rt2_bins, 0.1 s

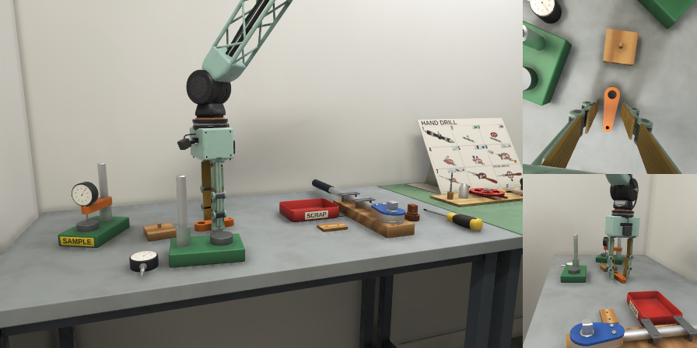R 686 -662 28, 0 0 -100, 16 -99 0, 56. Camera 835 293 317, -28 -94 -18, -96 29 -1

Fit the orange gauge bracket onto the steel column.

0 129 128 128 128 128 128 231
